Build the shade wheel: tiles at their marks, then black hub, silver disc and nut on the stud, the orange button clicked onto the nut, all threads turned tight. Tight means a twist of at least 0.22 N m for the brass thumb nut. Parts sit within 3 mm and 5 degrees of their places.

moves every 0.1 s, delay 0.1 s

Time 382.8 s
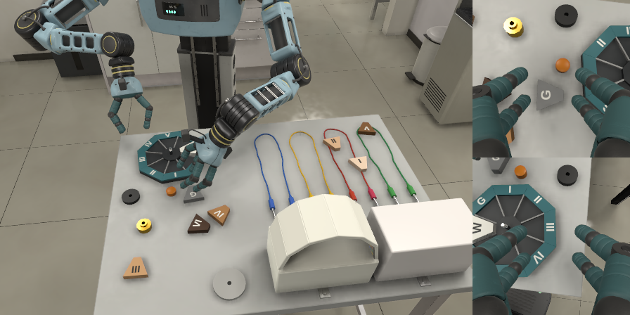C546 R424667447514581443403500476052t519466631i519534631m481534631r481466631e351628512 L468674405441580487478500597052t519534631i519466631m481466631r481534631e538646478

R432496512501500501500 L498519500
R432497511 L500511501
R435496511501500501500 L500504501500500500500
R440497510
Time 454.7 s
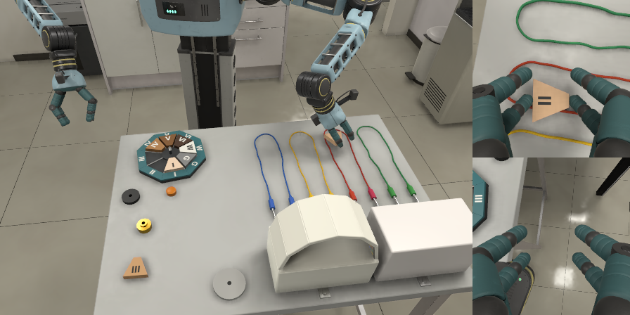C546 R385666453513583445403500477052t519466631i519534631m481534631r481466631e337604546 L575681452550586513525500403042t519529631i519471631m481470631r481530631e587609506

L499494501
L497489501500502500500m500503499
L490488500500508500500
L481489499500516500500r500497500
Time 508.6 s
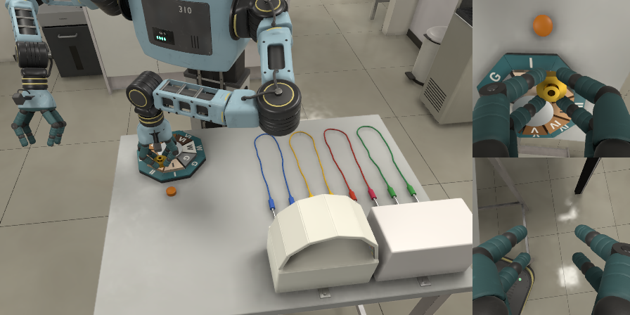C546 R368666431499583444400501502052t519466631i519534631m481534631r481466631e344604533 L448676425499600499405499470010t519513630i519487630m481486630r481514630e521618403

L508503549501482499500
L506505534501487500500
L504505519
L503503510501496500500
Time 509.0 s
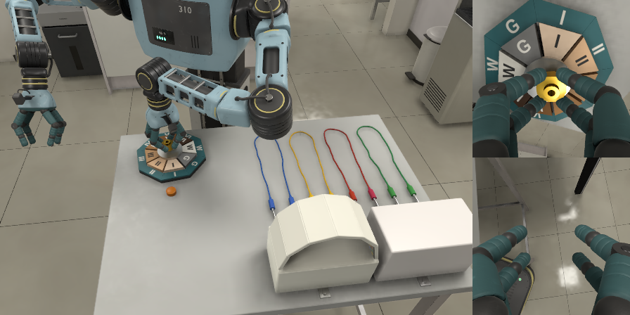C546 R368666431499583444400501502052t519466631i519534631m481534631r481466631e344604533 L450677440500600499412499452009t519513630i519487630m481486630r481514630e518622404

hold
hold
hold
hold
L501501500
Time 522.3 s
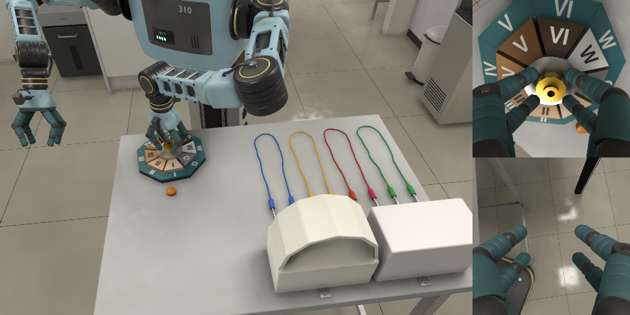C546 R368666431499583444400500502052t519466631i519534631m481534631r481466631e344604533 L450680441500600500593500463028t519522631i519478631m481478631r481522631e512603402

L501499500500441500500
L501499501500433500500
L501499501500430500500
L501499501500429501500e504507500
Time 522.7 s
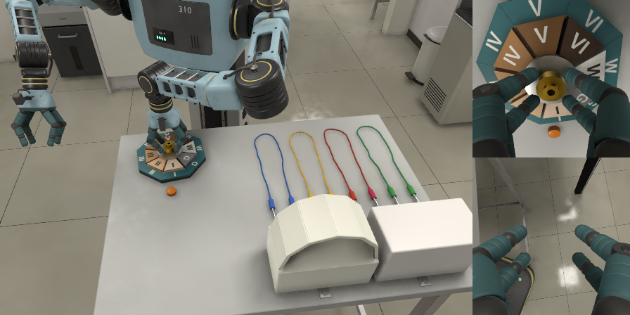C546 R368666431499583444400500502052t519466631i519534631m481534631r481466631e344604533 L450680441501600500599499516027t519521631i519478631m481478631r481522631e512606402

L502500500499429500500
L502500500499429500500
L501500501500429500500
L501500501500429501500
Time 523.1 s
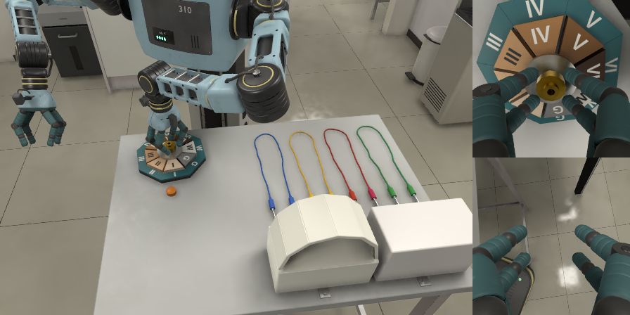C546 R368666431499583444400500502052t519466631i519534631m481534631r481466631e344604533 L450680441500600500559500581026t519521631i519478631m481478631r481522631e513608402

L501500500500429501500
L501500500500429500500
L501499500500429500500
L501500501500429500500
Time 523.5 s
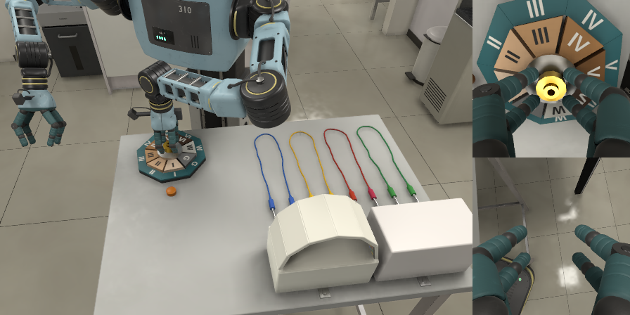C546 R368666431499583444400500502052t519466631i519534631m481534631r481466631e344604533 L450680441500600500485500599026t519521631i519478631m481478631r481522631e515612402

L501499501499429500500
L502500501500429500500
L502500501500429500500
L501500500500429500500
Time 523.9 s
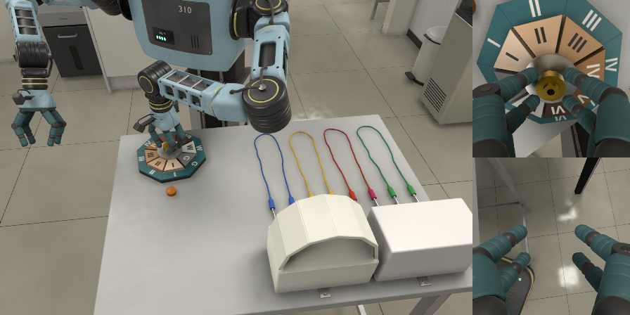C546 R368666431499583444400500502052t519466631i519534631m481534631r481466631e344604533 L450680441500600500420500560026t519521631i519478631m481478631r481522631e516616403

L501500501500429500500
L501500501500429500500
L501500501499429500500
L501500501500429500500e502512504
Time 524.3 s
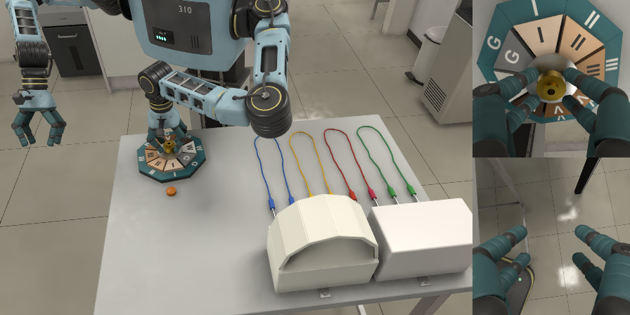C546 R368666431499583444400500502052t519466631i519534631m481534631r481466631e344604533 L450680441500600500401500486026t519521631i519478631m481478631r481522631e517621404

L501499500500429500500
L501499500500429500500
L502500500500429500500
L502500501500429500500
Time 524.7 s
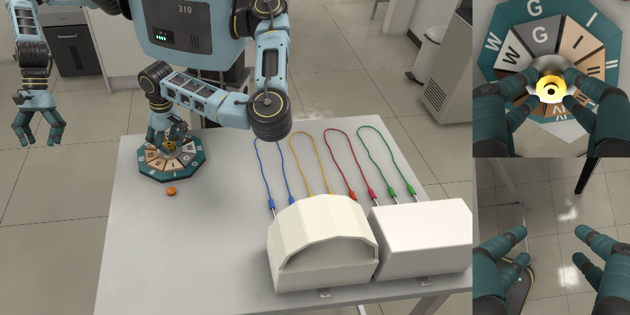C546 R368666431499583444400500502052t519466631i519534631m481534631r481466631e344604533 L450680441500600500439500421026t519521631i519478631m481478631r481522631e518625405

L501500501500429500500
L501500501500429500500
L501500500500429500500
L501500500500433500500
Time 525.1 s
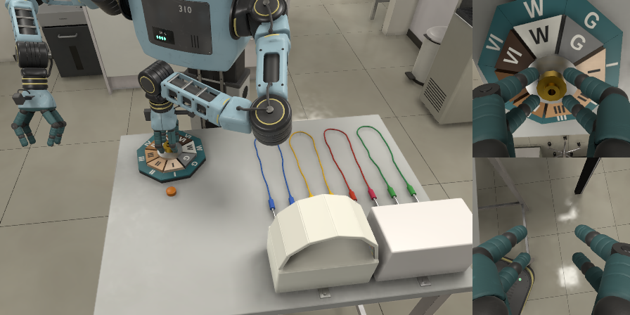C546 R368666431499583444400500502052t519466631i519534631m481534631r481466631e344604533 L450680441500600500513500401026t519521631i519478631m481478631r481522631e519631407

L501500500500451500500
L501500501500471500500
hold
hold
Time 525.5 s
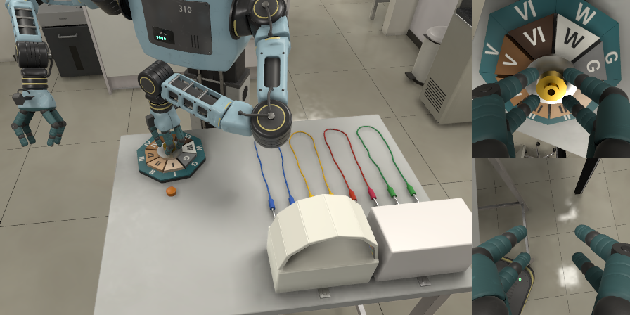C546 R368666431499583444400500502052t519466631i519534631m481534631r481466631e344604533 L450680441500600500566500425026t519521631i519478631m481478631r481522631e519635410

hold
L502499500
Lt500495500i500505500m500505500r500495500
hold
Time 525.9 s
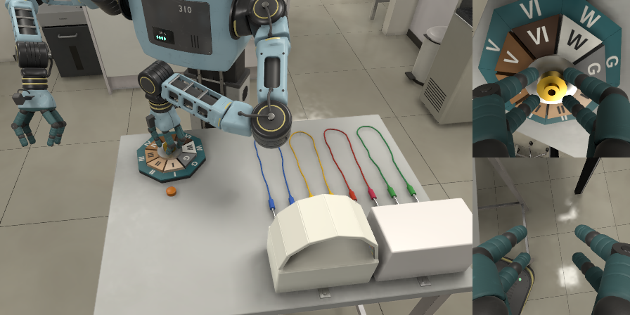C546 R368666431499583444400500502052t519466631i519534631m481534631r481466631e344604533 L450680441500600500569500428026t519521631i519479631m481479631r481521631e519636410

Lt500495500i500505500m500505500r500495500
Lt500499500i500502500m500502500r500499500
Lt500494498i500508497m500508497r500492497
Lt500490496i500515494m500515494r500485494
L501500501500504500500t500488495i500519492m500519492r500481492
L501500501500522500500m500517493
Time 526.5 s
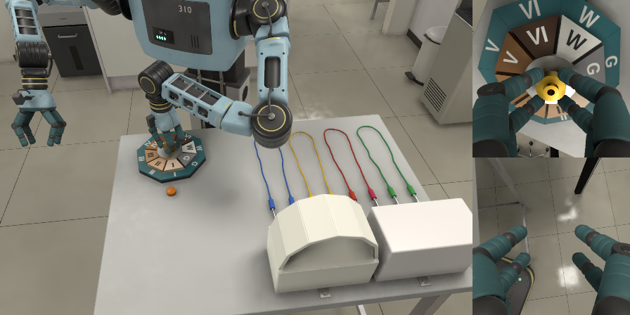C546 R368666431499583444400500502052t519466631i519534631m481534631r481466631e344604533 L450680441500600500569500428013t519514630i519485630m481485630r481515630e519636410

L501500501500543500500i500516493r500484493
L501500501500559500500i500516493r500484493
L501500501500567500500i500515494m500514494
L501500500500570500500r500485494e497479490
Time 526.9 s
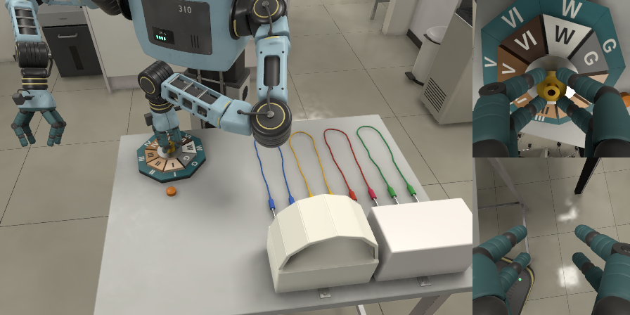C546 R368666431499583444400500502052t519466631i519534631m481534631r481466631e344604533 L450680441500600500539500408010t519512630i519487630m481487630r481514630e519633409

L501500500500571500500t499492497i500514494m500513495
L501500500500571500500m500512495
L501500501500571500500r500486494
L501500500500571500500
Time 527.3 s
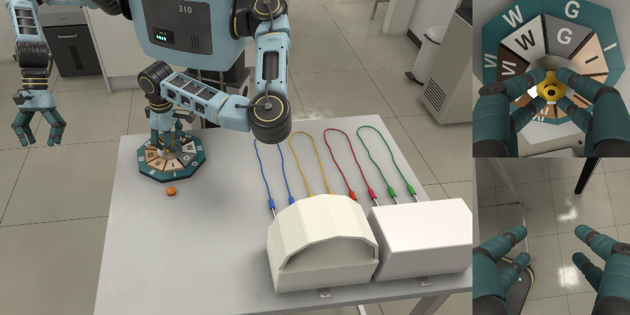C546 R368666431499583444400500502052t519466631i519534631m481534631r481466631e344604533 L450680441500600500464500407010t519512630i519487630m481487630r481514630e518627406

L501500501500571501500
L501500501500571500500i500513495r500487495
L501500501500572500500t499493498
L501500501500572500500
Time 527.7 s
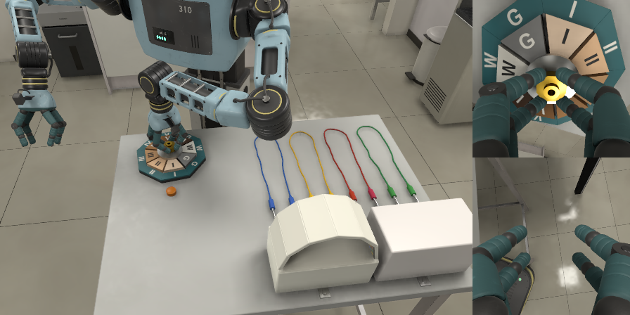C546 R368666431499583444400500502052t519466631i519534631m481534631r481466631e344604533 L450680441500600500409500458010t519512630i519487630m481487630r481514630e517622404

L501500501500571500500m500511496
L501500501500571500500i500512495r500488495
L501500501500571500500t499494498i501511496m501509496r501489496
L501500501500571500500t499495498i501510496r501490496
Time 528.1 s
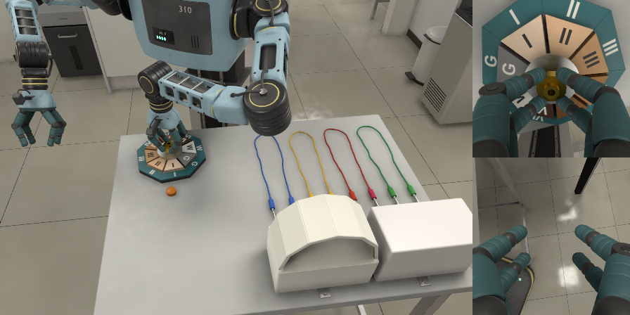C546 R368666431499583444400500502052t519466631i519534631m481534631r481466631e344604533 L450680441500600500406500535010t519512630i519486630m481487630r481514630e516618403

L501500501500571500500i501509496m501508497r501491497
L501500501500572500500t499496498m501508497r501492497
L501500501501572500500i501509497m501508497r501492497
L501500501501571500500i501510497m501509497r501491497
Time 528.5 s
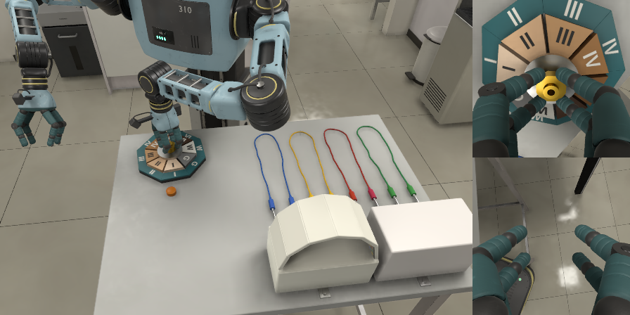C546 R368666431499583444400500502052t519466631i519534631m481534631r481466631e344604533 L450680441500600499458501591011t519512630i519486630m481486630r481514630e514613402

L501500500501571500500t499494498i501513495m501511496r501488496
L501500501500571500500t499493498i501514494m501513495r501487495
L501500501500571500500i501514494m501513495r501487495
L501500501500571500500i501513495m501512495r501488495e496486499
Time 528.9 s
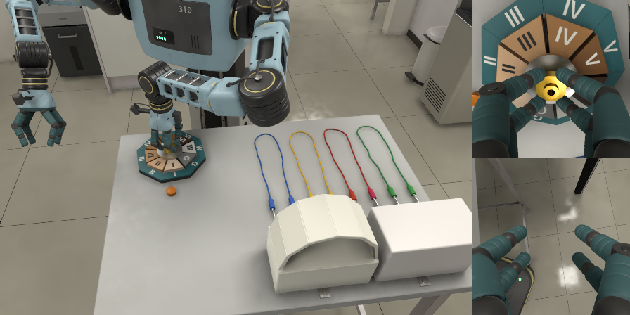C546 R368666431499583444400500502052t519466631i519534631m481534631r481466631e344604533 L450680441500600500534500594010t519512630i519486630m481486630r481514630e514610402

L501500501500571500500t499494498i501512496m501511496r501489496
L501500501500572500500t499495498i501510496m501509496r501490496
L501500501500572500500t499496499i501509497m501508497r501491497
L501500501500571500500i501509497m501507497r501492497
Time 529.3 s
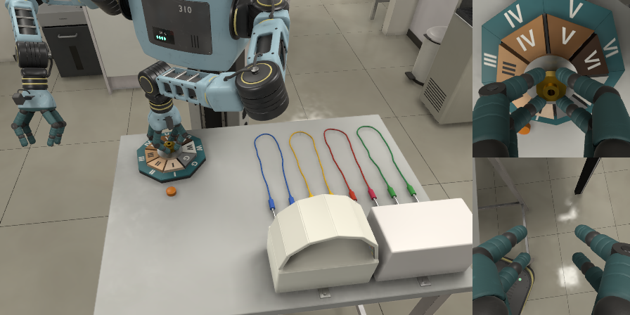C546 R368666431499583444400500502052t519466631i519534631m481534631r481466631e344604533 L450680441500600500590500543010t519512630i519486630m481486630r481514630e512606402

L501500501500568500500t499497499i501508497m501507498r501492497
L501501501500549500500i501507497m501506498r501493497
L501501501500529500500t499497499i501507498m501506498r501494498
Lt499497499i501506498m501505498r501494498
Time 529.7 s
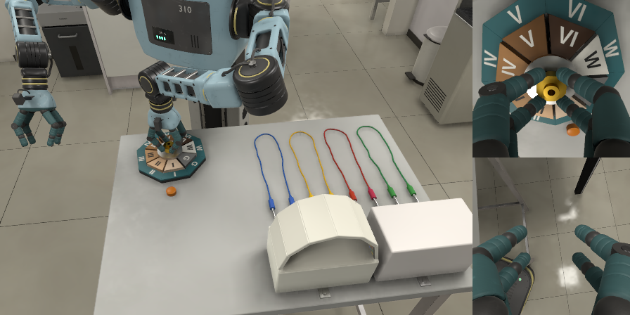C546 R368666431499583444400500502052t519466631i519534631m481534631r481466631e344604533 L450680441500600500596500472011t519513631i519486630m481486630r481514630e511603402

Li501506498m501505498r501493498
Li501507498m501505498r501493498
Li501507497m501506498r501493497
Li501505498m501504499r501494498
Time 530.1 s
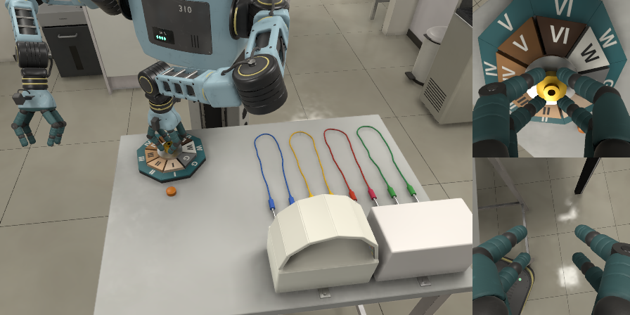C546 R368666431499583444400500502052t519466631i519534631m481534631r481466631e344604533 L450680441500600500592500461011t519513631i519486630m481486630r481515631e511602402

Lt500499500i500502500m500501500r500498500
Lt500501500i500499500m500499500r500501500
Lt500503500i500497500m500497500r500503500
Lt500505500i500495500m500495500r500505500
hold
L502500500t500503500m500496500
Li500499500m500499500
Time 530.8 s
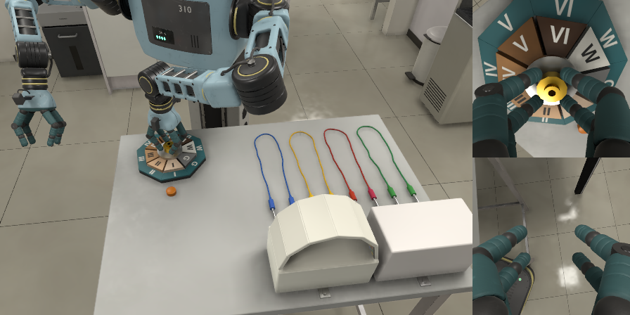C546 R368666431499583444400500502052t519466631i519534631m481534631r481466631e344604533 L450681442500600500592500461020t519518631i519482631m481482630r481519631e511603402

L502499500500496500500t500502500i500499500m500499500
L501499500500478500500t499502500i500499500
L501498501500457500500m500499500
L501498501500441500500i500499500
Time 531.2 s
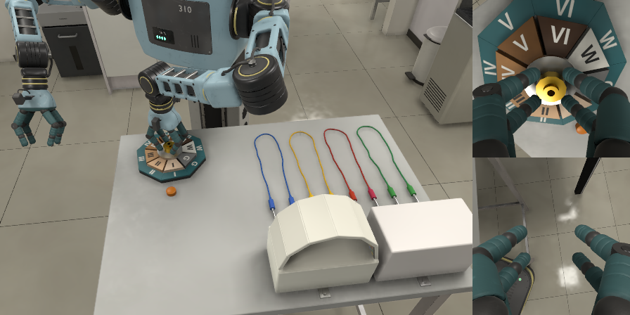C546 R368666431499583444400500502052t519466631i519534631m481534631r481466631e344604533 L450680441500600500594500467024t519520631i519480631m481480630r481520631e511603402

L501499501500433500500r500501500
L501500500500430500500
L501500500500429500500
L501500500500429501500
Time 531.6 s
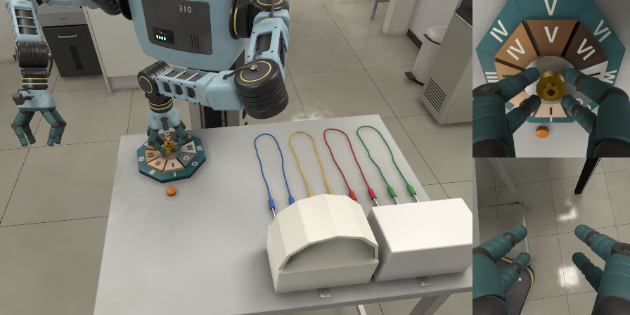C546 R368666431499583444400500502052t519466631i519534631m481534631r481466631e344604533 L450680441501600500594499534026t518521631i519479631m481480631r481521631e512606402

L502499501499429500500
L502500501499429500500e503508500
L501499501500429500500
L501500500500429501500
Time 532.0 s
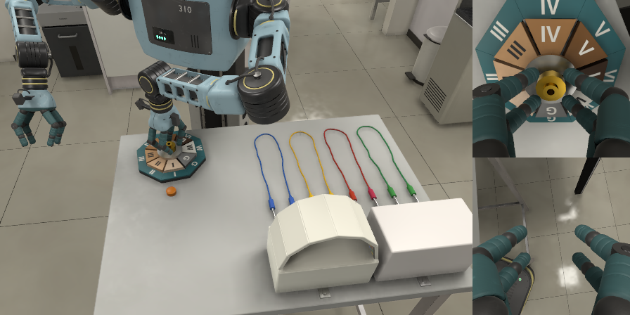C546 R368666431499583444400500502052t519466631i519534631m481534631r481466631e344604533 L450680441500600500543500590026t518521631i519479631m481480631r481521631e513609402

L501500501500429501500
L501500500500429500500
L501500501500429500500
L501500500500428500500
